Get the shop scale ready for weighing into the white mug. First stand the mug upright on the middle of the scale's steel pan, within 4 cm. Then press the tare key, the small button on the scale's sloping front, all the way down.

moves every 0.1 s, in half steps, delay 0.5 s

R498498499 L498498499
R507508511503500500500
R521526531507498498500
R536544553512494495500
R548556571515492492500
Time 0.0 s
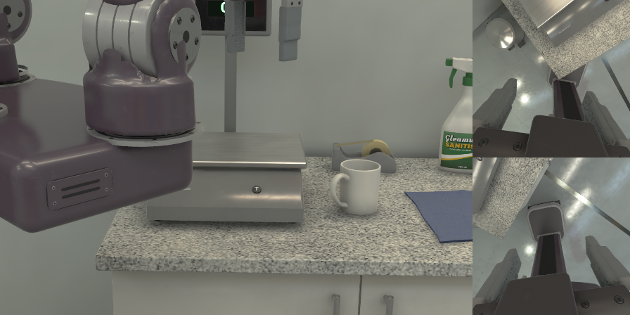C516 R507535511500600500569500427094e479441460 L452542573500600500569500428094e419442531

R553562580519490490500
R556562583522488489500
R554562582523486488500
R554562582524486486500
R554562582526486485500
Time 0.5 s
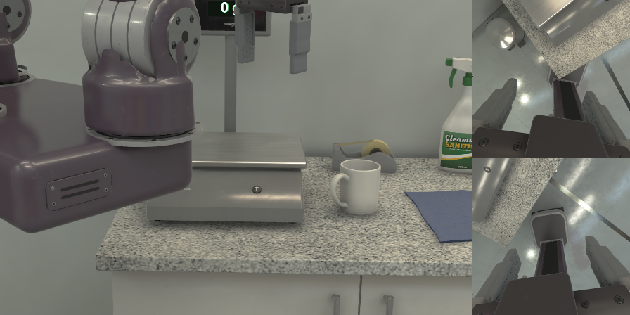C516 R513541519502600505571502429094e483443466 L452542573500600500569500428094e419442531

R556560580525486482500
R554560582525486482500
R554560582525486482500
R556560580524486481500
R556560580521486481500
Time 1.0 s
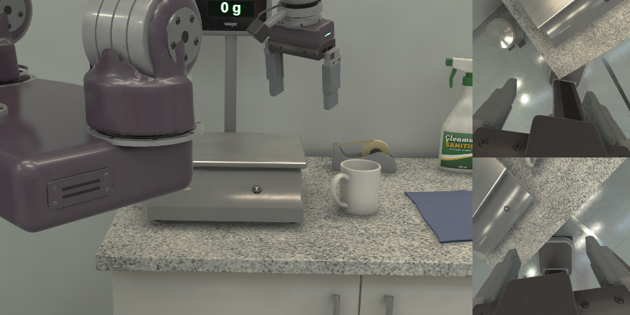C516 R528558541510597524579507439094e495453484 L452542573500600500569500428094e419442531

R551560579518488481500
R550560578520490483500
R547564575517492486500
R544564573513492487500
R534558562509494492500
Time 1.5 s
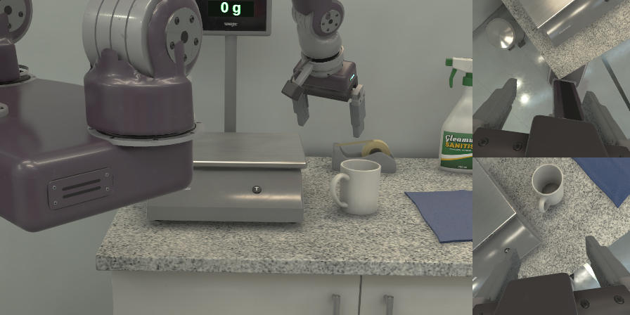C516 R543575563519588544587506451094e505471498 L452542573500600500569500428094e419442530

R524546546
R512528526
R502510510 L498498496
hold
R498496499501500498500
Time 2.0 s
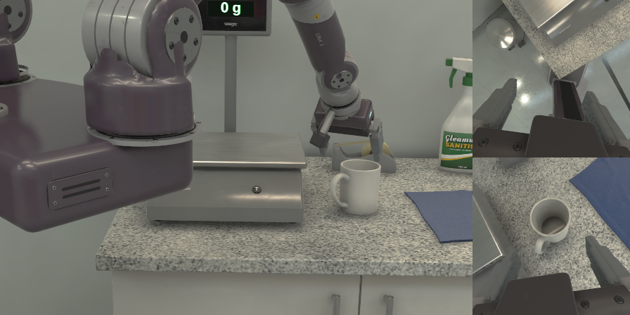C516 R556592583525579556591501459094e511500505 L452542573500600500569500428094e419441530

hold
R505508507
R512522520
R515534528
R516540534501502498500
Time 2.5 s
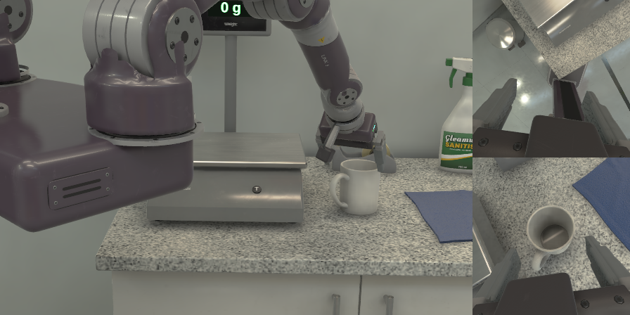C516 R558598588525578558591500459094e513510509 L452542573500600500569500428094e419441530

R514542533
R511538530501500498500
R509530523
R506522515
R504512508
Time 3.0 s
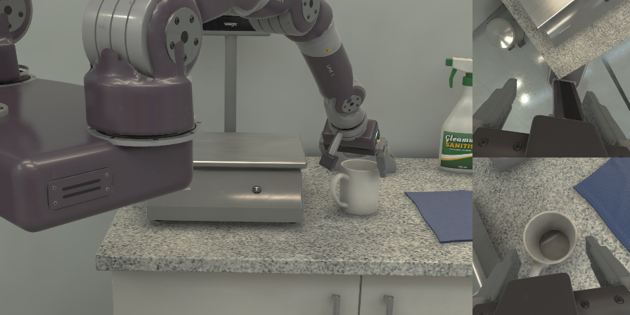C516 R561603593525578557591500459094e515516512 L452542573500600500569500428094e419442530

hold
hold
R498496499500500500474
hold
hold
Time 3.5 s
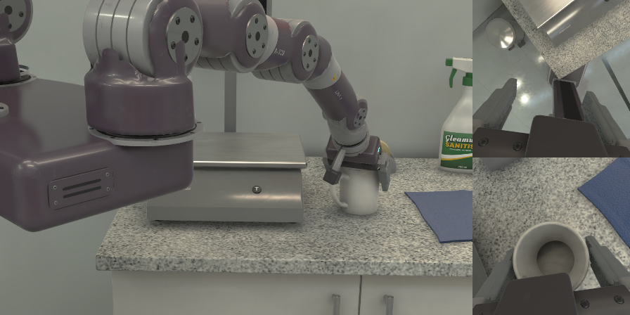C516 R564612599526578557591499459094e515533515 L452542573500600500569500428094e419441530

R498498496
hold
hold
hold
hold
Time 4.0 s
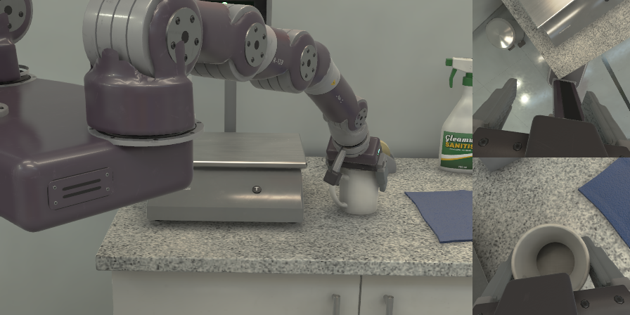C516 R564612600526578557591500459083e515537515 L452542573500600500569500428094e419441530

R497496495
R496496492
hold
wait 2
R498470496
R497440497
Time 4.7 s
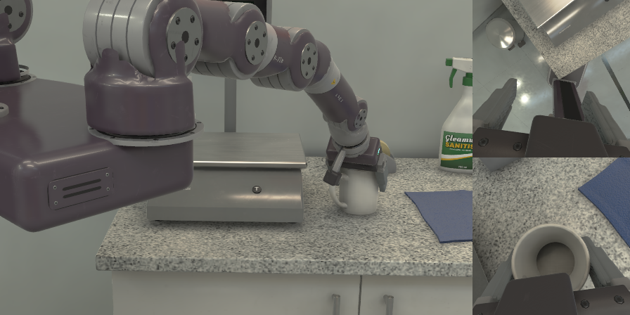C516 R564612600526578557591500459083e515536515 L452542573500600500569500428094e419442530

R492408504501498498500
R483396504500496500500
R474388507500496500500
R463396511500494500500
R441414521500490500500
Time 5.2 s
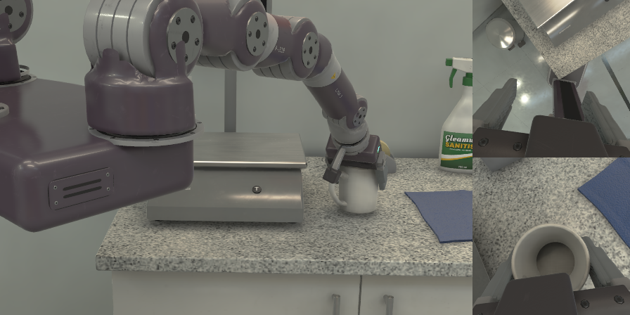C516 R564609599526578557591499459083e515532515 L452542573500600500569500428094e419442530

R419436529500486500500
R404458534502484501500
R398474538502482501500
R396486538500482500500
R394492537500482500500
